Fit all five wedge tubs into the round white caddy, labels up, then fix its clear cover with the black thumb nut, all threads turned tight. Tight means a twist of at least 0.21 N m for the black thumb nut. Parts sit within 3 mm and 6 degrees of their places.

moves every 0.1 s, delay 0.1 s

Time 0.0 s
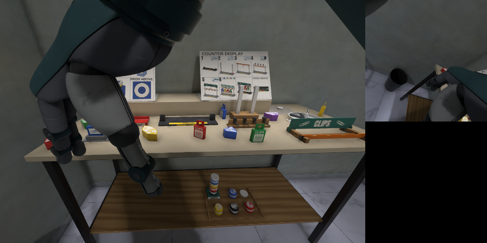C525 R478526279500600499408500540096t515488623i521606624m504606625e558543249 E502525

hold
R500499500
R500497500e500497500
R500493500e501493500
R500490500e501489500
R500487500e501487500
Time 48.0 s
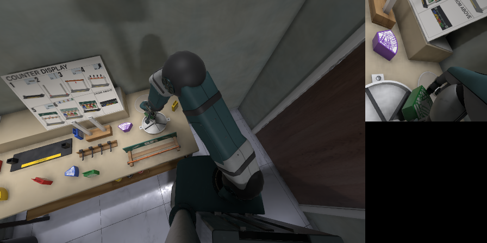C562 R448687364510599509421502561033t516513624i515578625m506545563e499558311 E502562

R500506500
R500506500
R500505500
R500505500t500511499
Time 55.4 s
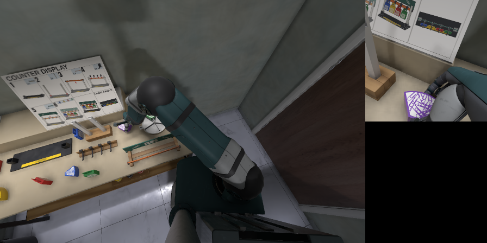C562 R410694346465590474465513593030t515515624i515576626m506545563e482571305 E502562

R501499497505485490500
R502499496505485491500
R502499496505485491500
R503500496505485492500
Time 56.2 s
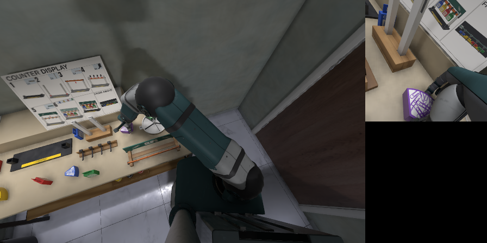C562 R414694343500598482431513571030t515515624i515576626m506545563e482569304 E502562

R505500495507484495500
R505500494507484495500
R505500494507484495500
R504500494507484496500
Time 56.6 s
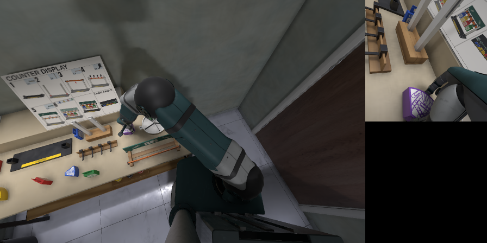C562 R417694341511599494417513554030t515515624i515576626m506545563e482568302 E502562

R504500495508484496500
R504500495508484496500
R504500495508484497500
R503500496509484497500
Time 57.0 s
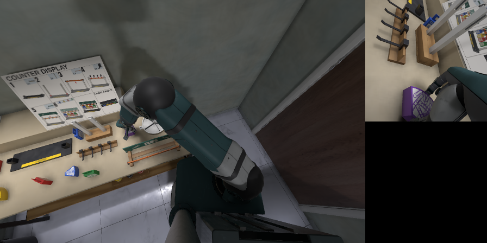C562 R419694339517598509407513533030t515515624i515576626m506545563e482567301 E502562

R502500497509485498500
R502501497509485498500
R501501497510485499500
R501501497510485499500
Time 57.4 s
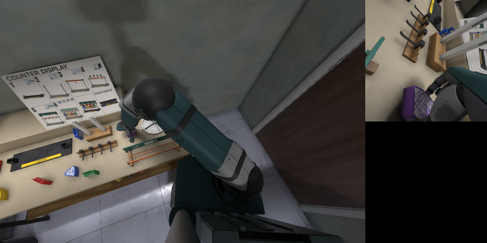C562 R420694338516595526402513513030t515515624i515576626m506545563e482566299 E502562

R502501497511485500500
R502501498511486500500
R502501498512487501500
R502501498512487502500
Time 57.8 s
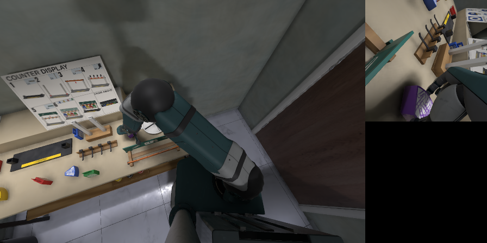C562 R420694338509590544401513493030t515515624i515576626m506545563e482565298 E502562

R502501498513488502500
R502502498512489502500
R502502498509492502500
R500500500502498500500
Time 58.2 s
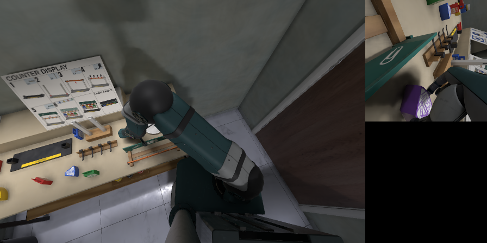C562 R420694338497580560404513477030t515515624i515576626m506545563e481566297 E502562

R500499501495504499500
R499499502492507498500
R499499502491508498500
R499499502492508499500
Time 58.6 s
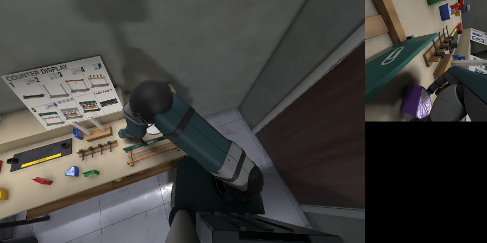C562 R420694338499582557403513480030t515515624i515576626m506545563e481566297 E502562

R499498502493507499500
R500494501495505499500
R501488501
R505476504500501500500
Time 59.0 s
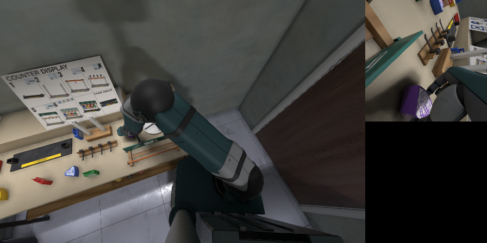C562 R420693338506587548402514488030t515515624i515576626m506545563e482565297 E502562

R512469508500502500500
R521472515500505500500
R530481521500507500500
R534491525500508500500
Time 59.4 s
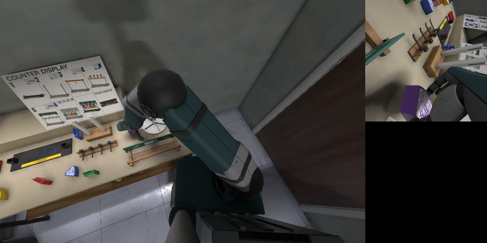C562 R425682341508587548401513492030t515515624i515576626m506545563e489556296 E502562

R534498525500508500500
R528502521500507500500
R520504515500505500500
R511502508
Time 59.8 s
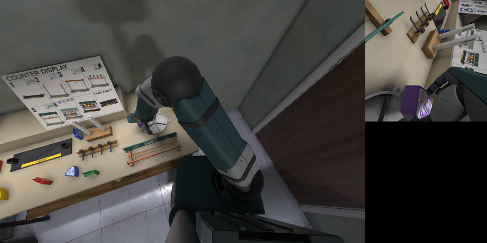C562 R438680350513588547401513503030t515515624i515576626m506545563e495553300 E502562

hold
hold
hold
hold
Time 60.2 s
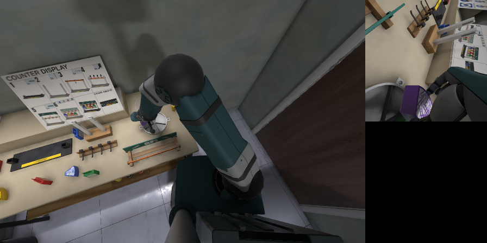C562 R441681352514587547401513506030t515515624i515576626m506545563e496553301 E502562

hold
R500501500
R500503500501499500500
R500505500502498500500
R500506499502497499500
R500506499502497499500
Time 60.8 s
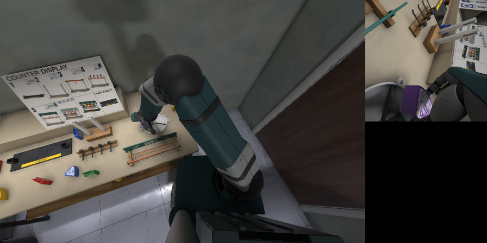C562 R441682352514587548401513504030t515515624i515576626m506545563e496554302 E502562

R500505500502498500500
R500505500
R500506499
R500506499
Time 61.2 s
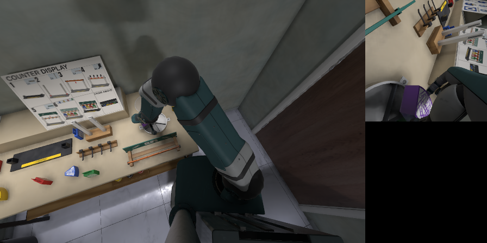C562 R441684352513585550401514502030t515515624i515576626m506545563e494556303 E502562

R500505500
R500505500
R500505500
R500506500
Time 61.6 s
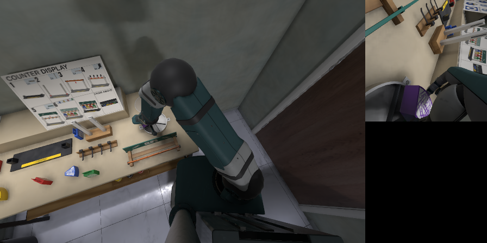C562 R441687352513585550401514502030t515515624i515576626m506545563e493557303 E502562

R500506500
R500505500
R500505500
R500505500
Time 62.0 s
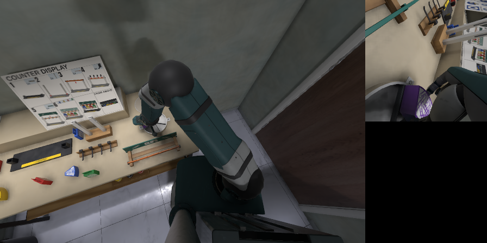C562 R441690352513586550401514502030t515515624i515576626m506545563e492559304 E502562

R500505500
R500505500
R500505500
hold
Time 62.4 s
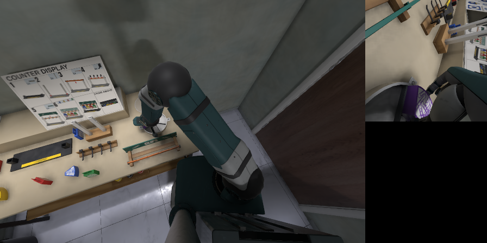C562 R441692352513585550401514502030t515515624i515576626m506545563e491561305 E502562

R501501500
hold
hold
Rt502509499
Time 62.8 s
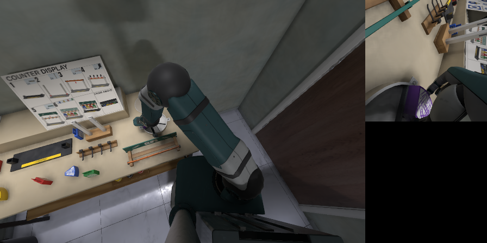C562 R441692352512585550401513502030t515515624i515576626m506545563e490561306 E502562

Rt501504500i500496500
R501500500t500499500i500501500
Rt500498500i500502500
R500499500t500496500i501504500
R500496501i500503500
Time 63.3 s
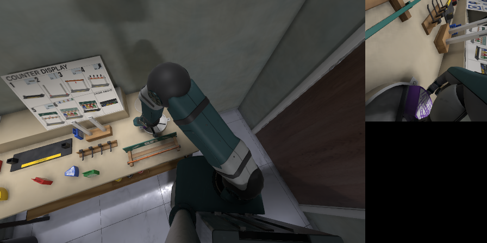C562 R441692352513585550401514502033t515513625i515578626m506545563e491561306 E502562

R500492501
R501485500t500501500i500502500m500499505
R500479500t500501500m500500506
R500480500m500500507
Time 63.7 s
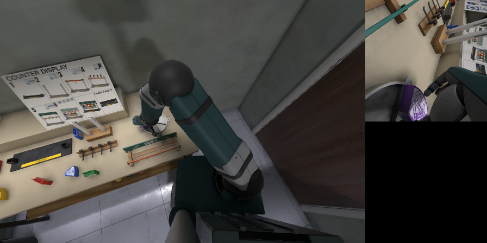C562 R441688352513585550401514502036t515511625i515581626m506544565e492559304 E502562

R500484500m500500506
R500490500m500499505
hold
Rm500500502
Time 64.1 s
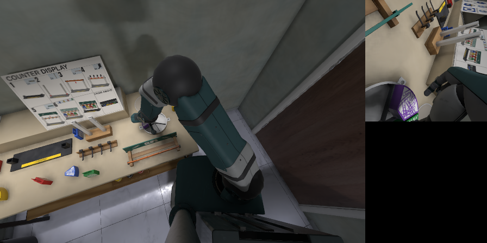C562 R441682352513586550401514502036t515512625i515581626m506543573e495554302 E502562

hold
R499500499501499500500t500496500i500504500
R491499492501498501500
R480499483500496502500
R469499474500494502500
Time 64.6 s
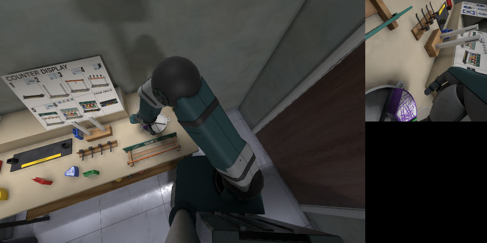C562 R438682350510585551401513499040t515509625i515584626m506544574e495554301 E502562

R463499467500492502500
R460498464500491502500i500501500
R459498463499491502500
R458499463499491501500
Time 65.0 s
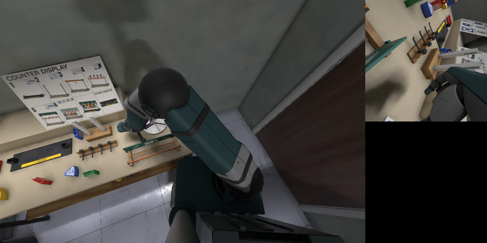C562 R422681337502586552401510487042t515508625i515585626m506544574e489556295 E502562

R458499463499491501500
R458499463500491502500
R459499463500492502500
R459499463499492502500
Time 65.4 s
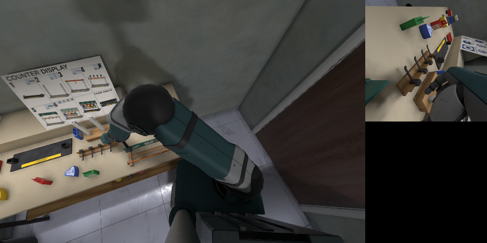C562 R404681322494586551404508474042t515507625i515586626m506544574e482559288 E502562

R459499462499492501500
R459499463499493501500
R459499463499493502500
R460500463499493502500
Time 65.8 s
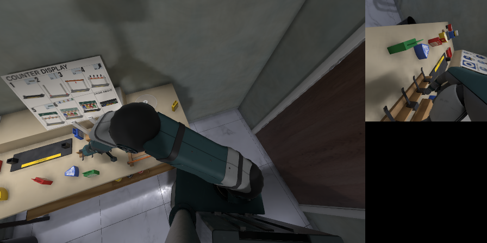C562 R386681307487586549407507464042t515507625i515586626m506544574e475564281 E502562

R460500463499494502500
R459500463499494502500
R459501463499494502500
R459503463499495502500
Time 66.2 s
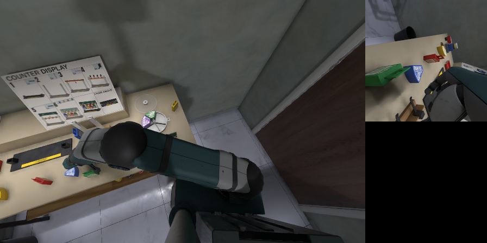C562 R368681291481587546411504455042t515507625i515586626m506544574e469573274 E502562

R461504465499495502500
R470505473499497503500
R480506481499499503500
R490503490
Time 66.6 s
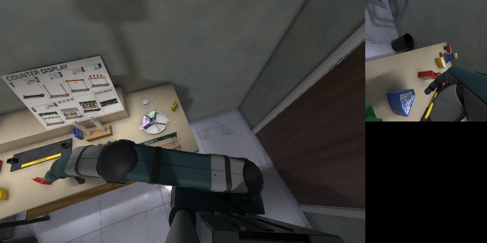C562 R353683279477587544413501450042t515507625i515586626m506544574e463585269 E502562

R497501496
hold
R501500499500500500500
hold
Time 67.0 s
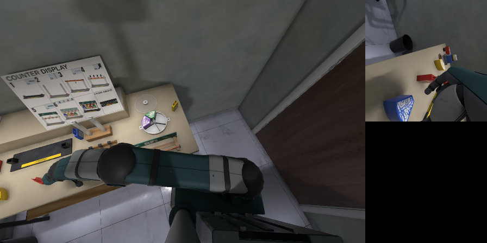C562 R351683277476587543413500450042t515507625i515586626m506544574e461588267 E502562

R501501500
R501505500
R500510500
R500513500501499501500
R500514500
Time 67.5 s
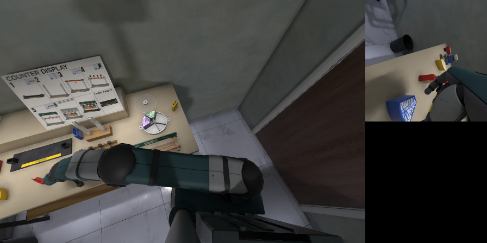C562 R351686277476587543413500450042t515507625i515586626m506544574e461589267 E502562

R501515500
R500514500
R500511500
R500508500
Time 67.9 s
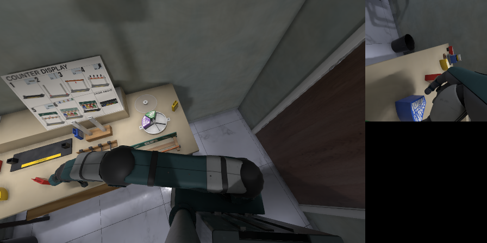C562 R351692277475586544414500449042t515507625i515586626m506544574e460593267 E502562

hold
R501501500
hold
hold
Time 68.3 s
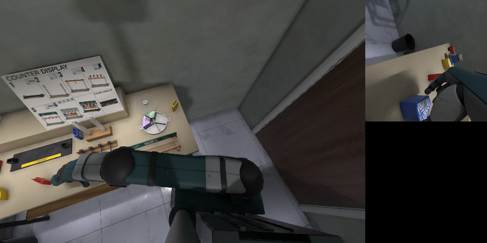C562 R351694277475586544414500449042t515507625i515586626m506544574e459595268 E502562

Rt500504500i500496500
hold
Rt500504500
Rt500504500i500496500
Ri500496500
Rt500503500i500495500
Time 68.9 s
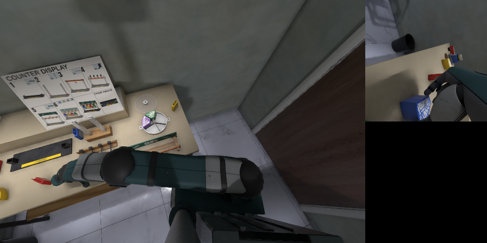C562 R351694277475586544414500449036t515512625i515581626m506544574e459595268 E502562

Rt500503500i500495500
Rt500504500i500494500
Rt500501500i500498500
R500500500t500505499i500495499m500500499
Rt501509499i501491498m500500497
hold
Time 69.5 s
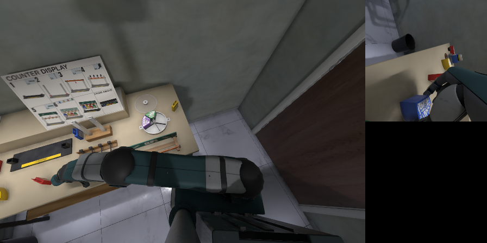C562 R351694277475586544414500449031t515514625i515576626m506544574e459595268 E502562

Rt501511499i501490499m500500497
Rm500500497
Rm500500497
Rm500500497
hold
R500500500499501500500m500500497
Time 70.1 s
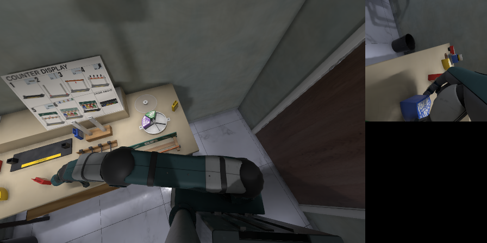C562 R351694277475586544414500449030t515515624i515575626m506544568e459595268 E502562

R500499500496504498500
R499499501493508496500
R498498502490511495500m500500497
R498499502489512495500
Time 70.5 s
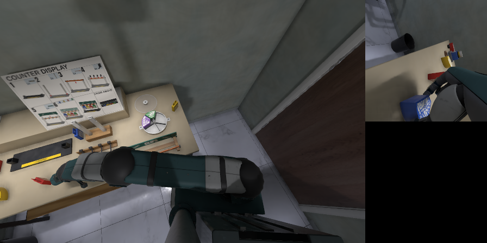C562 R351694277480589540411500455030t515515624i515575626m506544565e459596268 E502562

R498499502489513496500
R499499502489514496500
R499499502489514497500
R499499501489514498500
